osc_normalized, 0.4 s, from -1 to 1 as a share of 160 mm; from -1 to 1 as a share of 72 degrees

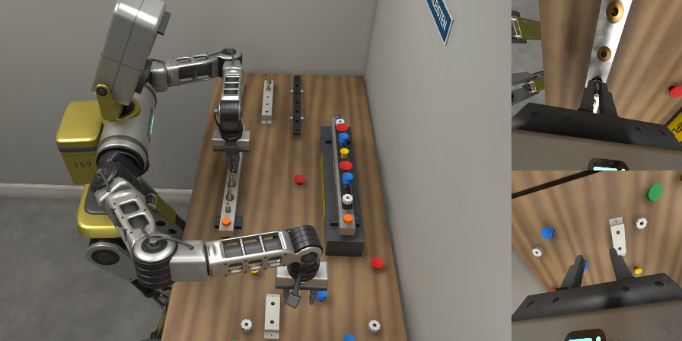R 469 -458 132, 0 1 -100, -99 11 0, 46. L 326 44 80, 0 0 -100, 99 -12 0, 10. Base. Camera 354 -1013 1113, 3 70 -71, 100 -5 -2

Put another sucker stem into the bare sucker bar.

[0.000, 0.000, 0.000, 0.000, 0.000, 0.000, 0.16, -0.001, 0.000, -0.024, 0.000, 0.000, 0.000, 0.58, 0.000, 0.000, 0.000]
